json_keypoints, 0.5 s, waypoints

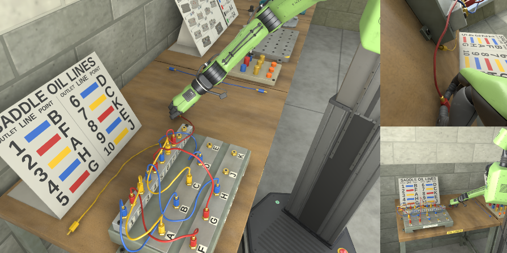R 345 -514 -1, 8 -51 -86, 99 14 1, 3, tips 17 33 106, 18 60 107, 7 44 68, -10 42 60. Base. Camera 906 168 706, -52 -55 -65, -75 67 3
{"arm": {"points": [335.5, -452.7, 102.2, 333.6, -515.2, -0.9, 356.7, -511.8, -0.7], "thumb": [17.0, 33.5, 105.9], "index": [18.2, 60.0, 107.1], "middle": [6.7, 43.8, 68.2], "ring": [-10.2, 41.6, 60.5]}, "base": [0.0, 0.0, 0.000]}

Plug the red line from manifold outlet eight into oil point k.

{"arm": {"points": [295.8, -446.2, 82.6, 339.5, -520.5, -1.6, 356.8, -507.2, -1.5], "thumb": [17.6, 33.7, 105.6], "index": [17.7, 59.2, 107.7], "middle": [6.6, 43.8, 68.1], "ring": [-10.2, 41.6, 60.4]}}
